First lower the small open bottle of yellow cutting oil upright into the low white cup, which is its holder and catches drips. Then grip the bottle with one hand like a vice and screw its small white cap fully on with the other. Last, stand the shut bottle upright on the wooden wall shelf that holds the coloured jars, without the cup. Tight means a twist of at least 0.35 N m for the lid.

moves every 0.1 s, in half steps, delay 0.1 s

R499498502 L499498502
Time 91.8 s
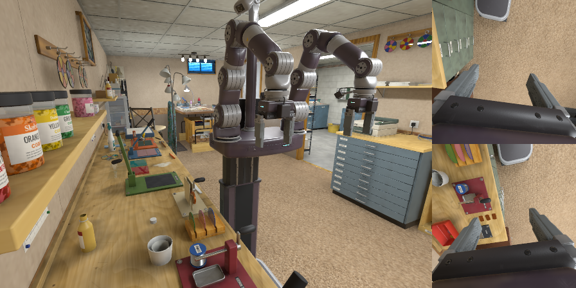C515 R547544411500600501593499538094e523453467 L634544447500600501592500538094e610453502

R499502502 L499502502
R498512503e500514500 L498512503e500514500
R500526504e499528502 L498524503e499528502
R500536504e499540502 L499536502e499540502
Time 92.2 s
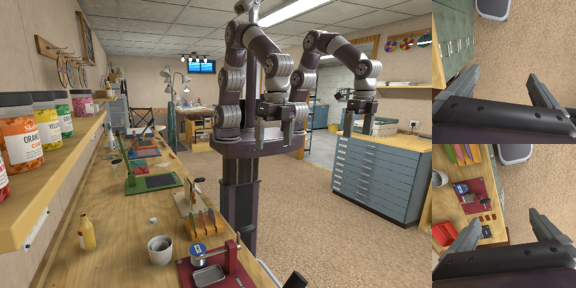C515 R547547411500600501593499538094e523456466 L634547447500600501592500538094e610456502

R499546502e501544498 L501546503e501544498
R499552502e502546497 L501554503e502546497
R499550502e502544497 L499550502e502544497
R501542503e500542500 L499540502e500542500
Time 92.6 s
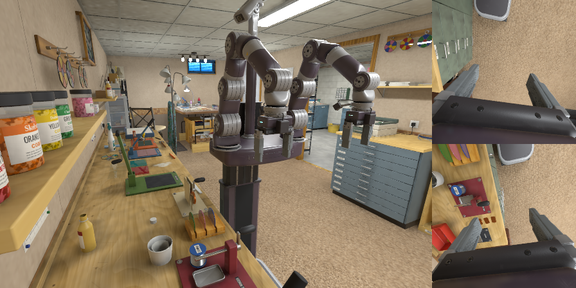C515 R547558411500600501593499538094e523465466 L634558447500600501592500538094e611465501

R498538503e499542502 L498536503e499540502
R498538503e499542502 L498538503e499542502
R499542502e500542500 L498544503e500544500
R501542503e501544498 L501544503e500544500
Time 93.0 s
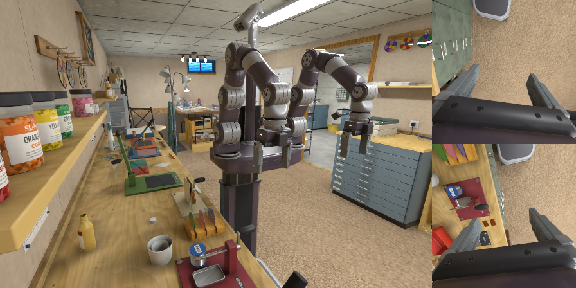C515 R547567411500600501593499538094e523474466 L634567447500600501592500538094e611474502

R501542503e500544500 L502542501e500542500
R499540502e500542500 L499540502e500542500
R499538502e499542502 L498538503e499542502
R498540503e499542502 L498540503e499542502
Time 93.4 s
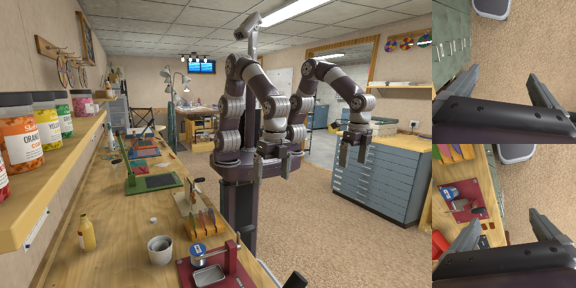C515 R547576411500600501593499538094e523483466 L634576447500600501592500538094e611483502

R498538503e499542502 L499538502e499542502
R499528502e497540505 L499528502e497540505
R499514502e498526503 L499514502e499526506
hold
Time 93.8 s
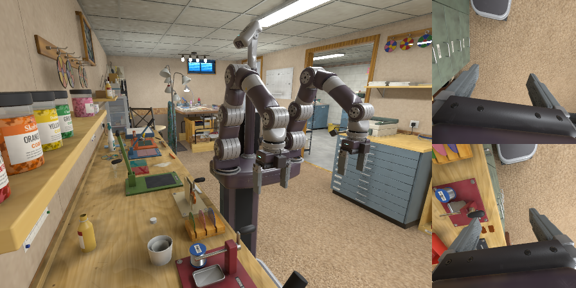C515 R547582411500600501593499538094e523491467 L634582447500600501592500538094e610491502

hold
hold
hold
hold
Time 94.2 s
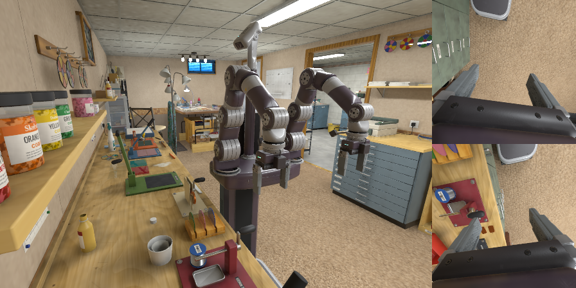C515 R547582411500600501593499538094e523491467 L634582447500600501592500538094e610491502

R474500505498508499500
R443500509494518499500
R409498514491528499500
R383498517489538498500
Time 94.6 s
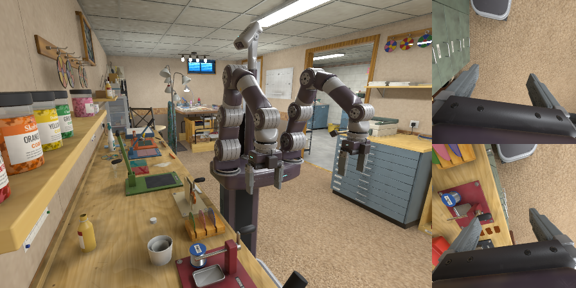C515 R536582412501600497596499527094e519490471 L634582447500600501592500538094e610491502

R369500518488546500500
R362500518487552502500
R359498518489554503500
R358498520488554504500
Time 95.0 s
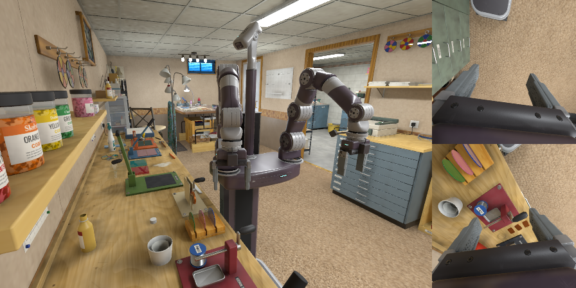C515 R508582415500599489600498491094e513488480 L634582447500600501592500538094e610491502

R358500520489554507500
R358500520490554508500
R357498522490552508500
R355498521490550508500
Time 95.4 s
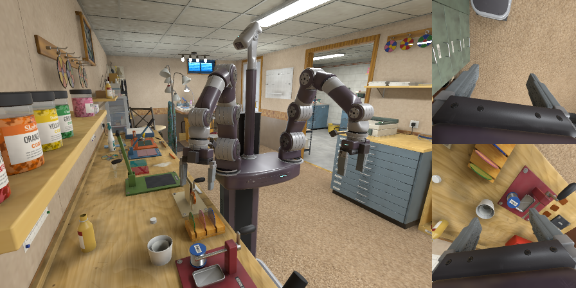C515 R478583419492598482589499454094e510488481 L634582447500600501592500538094e610491502

R355500521491546511500
R355502521491542511500
R356504519491538511500
R356506519493536512500
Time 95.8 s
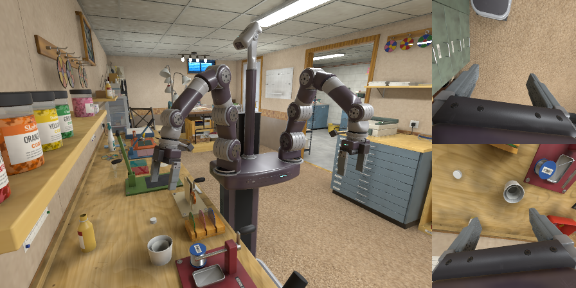C515 R448583422482596479571498429094e501490475 L633582447500600501592500538094e610491502

R357512517494532513500
R358518516493528515500
R361526512493522515500
R363534509492520514500
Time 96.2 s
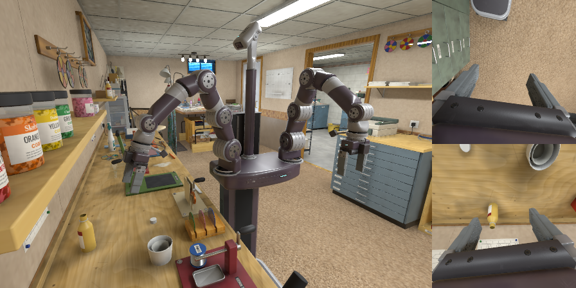C515 R418588425470593480555500417094e485496469 L633582447500600501592500538094e610491502

R373548504493516515500
R389560497493512515500
R421560491494508513500
R451550491495504511500
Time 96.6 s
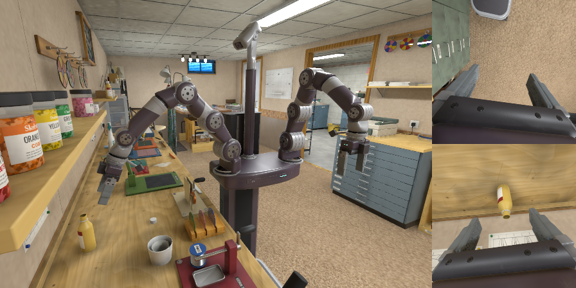C515 R395600424461590479547500412094e468508464 L633582447500600501592500538094e610491502

R480526495
hold
R500498500
hold
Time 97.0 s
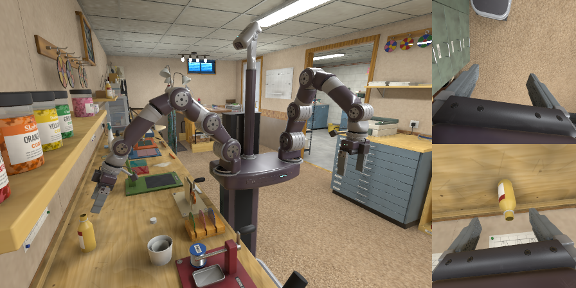C515 R392603424459588478547500412094e465510462 L633582447500600501592500538094e610491502

R498502499500500500484
R493520493
R482540487
R472560480500498500500
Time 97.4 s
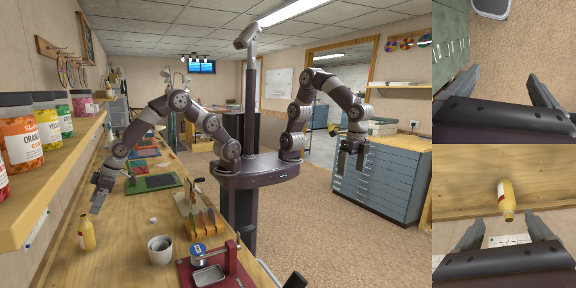C515 R390608422459588478546500411078e462514461 L633582447500600501592500538094e610491502

R466572474
R468570476499498502500
R473558479
R481542486
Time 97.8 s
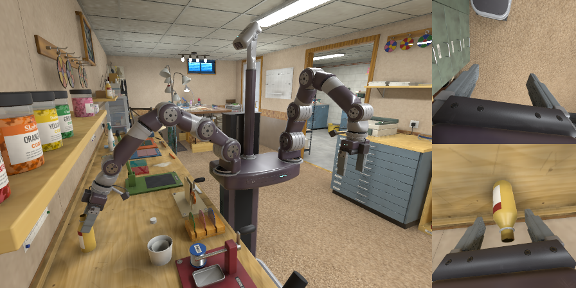C515 R383623417459589478548500412078e454527456 L633582447500600501592500538094e610491502

R486528492
R493512496
hold
hold
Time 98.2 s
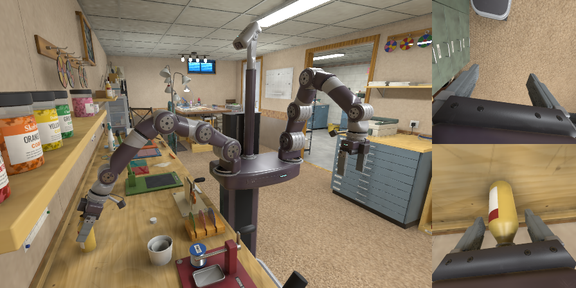C515 R381627415459588478548500412078e452531454 L633582447500600501592500538094e610491502

hold
hold
hold
R502496504
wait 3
R502496501500500500464
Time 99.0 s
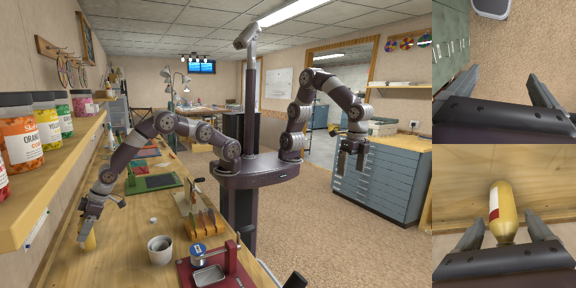C515 R381626415459588478548500412078e452531454 L633582447500600501592500538094e610491502

hold
hold
R501498503
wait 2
R502498501
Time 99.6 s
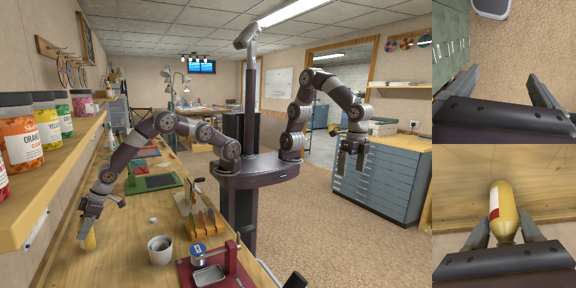C515 R381626415459588478548500412048e452531454 L633582447500600501592500538094e610491502

hold
R502498501500500500492
hold
hold
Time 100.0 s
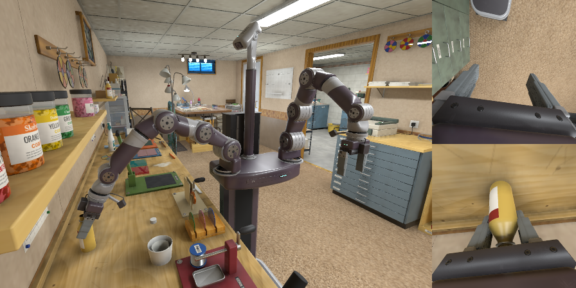C515 R381626415459588478548500412048e452531454 L633582447500600501592500538094e610491502

R514482500500498500500
R531462496500496500500
R550442491500492500500
R568434488500490500500
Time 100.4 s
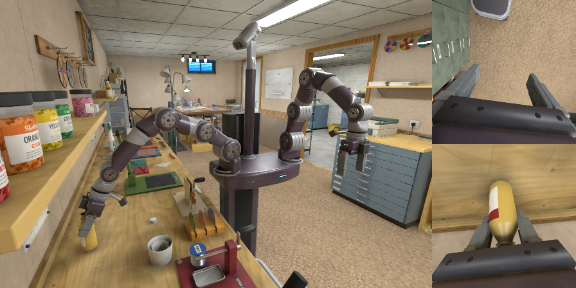C515 R385622415459588477549500413048e457524455 L633582447500600501592500538094e610491502

R582436485500490500500
R590444483499488497500
R597454480499484497500
R601464481501482498500
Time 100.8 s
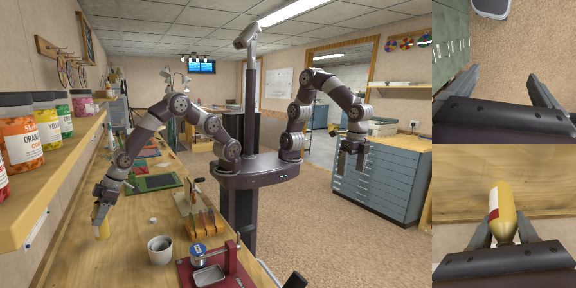C515 R402609411461588473557500418048e470510457 L633582447500600501592500538094e610491502

R604476480500482500500
R608484478498482499500
R611494477499480497500
R611500477501478498500
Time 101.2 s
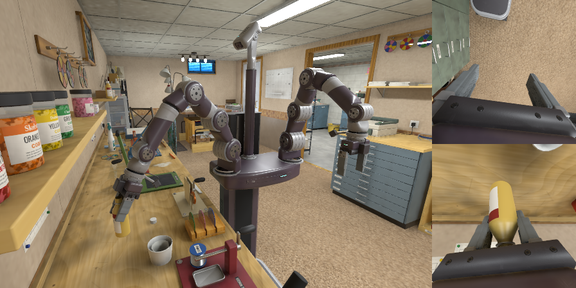C515 R424605407465588468567500426048e482503458 L633582447500600501592500538094e610491502

R607504479501476498500
R601504481500476500500
R586502483500480500500
R565500486499486497500
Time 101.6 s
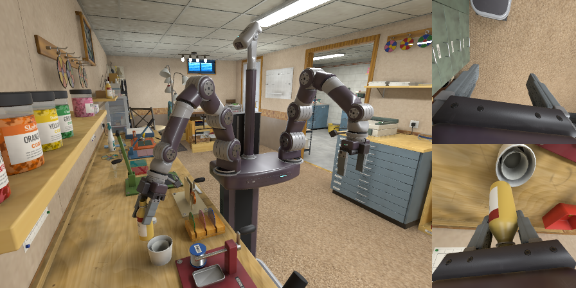C515 R445606403470588463578501438048e490500458 L633582447500600501592500538094e610491502

R539498491499492497500
hold
R504498500
hold
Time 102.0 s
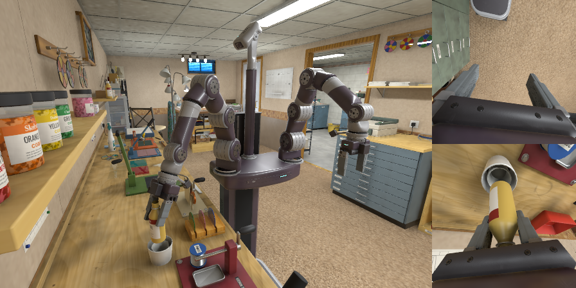C515 R451606401473588462581500441048e492499458 L633582447500600501592500538094e610491502

hold
R503510507
R504522509e500520500 Le501500498
R502532508e502532504 Le501500498
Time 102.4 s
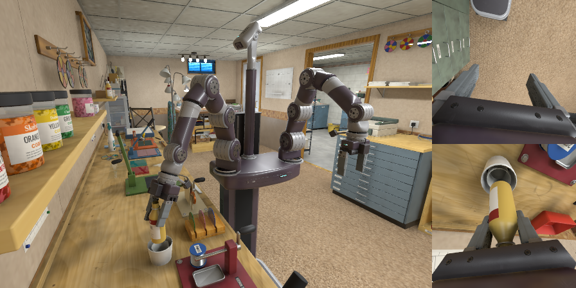C515 R452608402473588462581500441048e492501457 L633582447500600501592500538094e610491502

R501532506e501536503 Le501500498
R502530504e502532501 Le501500498
R501524503e502528501 Le498500499
R501520503e500520500
